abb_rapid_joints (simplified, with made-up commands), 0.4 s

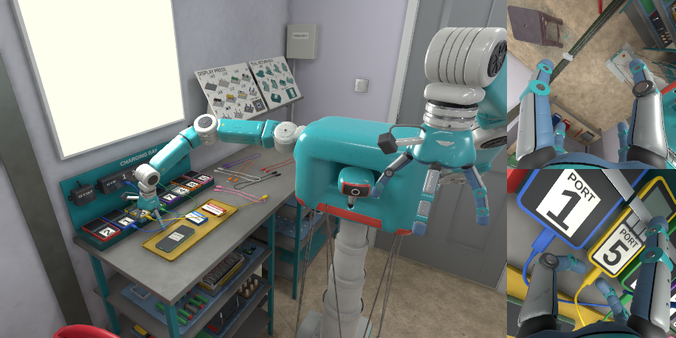R joints 53 88 -82 67 -85 61 -4, 385 -714 37, -2 -22 -98, -100 6 0, 22, tips 0 -18 111, 91 0 113, 0 17 111, -94 0 110. L joints 127 35 -104 29 -52 114 -70, 538 218 488, 0 -1 -100, 0 -100 1, 126, tips 0 73 123, 73 0 123, 0 -73 123, -73 0 123. Torso joints 511. Base. Camera 1023 222 741, -75 -50 -42, -55 84 -2
T_ROB_R: MoveAbsJ [52.8,88.4,-81.8,66.9,-85.0,61.5,-4.0], v10, fine, tool0;
T_ROB_R: g_MoveTo 22.1;
T_ROB_R: Set_thumb [0.0,-18.3,111.2];
T_ROB_R: Set_index [91.1,0.0,112.9];
T_ROB_R: Set_middle [0.0,17.2,110.8];
T_ROB_R: Set_ring [-94.5,0.0,110.1];
T_ROB_L: MoveAbsJ [126.9,34.9,-104.3,28.7,-51.8,114.0,-69.7], v10, fine, tool0;
T_ROB_L: g_MoveTo 126.1;
T_ROB_L: Set_thumb [0.0,72.7,123.1];
T_ROB_L: Set_index [72.8,0.0,123.1];
T_ROB_L: Set_middle [0.0,-72.7,123.1];
T_ROB_L: Set_ring [-72.8,0.0,123.1];
Set_torso [510.6];
Set_base [0.0,0.0,0.0];

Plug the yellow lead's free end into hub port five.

T_ROB_R: MoveAbsJ [53.7,93.0,-78.6,72.0,-75.7,66.5,-2.3], v150, fine, tool0;
T_ROB_R: g_MoveTo 24.3;
T_ROB_R: Set_thumb [0.0,-18.8,111.4];
T_ROB_R: Set_index [97.1,0.0,107.6];
T_ROB_R: Set_middle [0.0,19.2,110.7];
T_ROB_R: Set_ring [-95.7,0.0,109.2];
T_ROB_L: MoveAbsJ [126.9,35.0,-104.2,28.7,-51.8,114.0,-69.7], v10, fine, tool0;
T_ROB_L: Set_middle [0.0,-72.8,123.1];
Set_base [0.2,0.0,0.0];
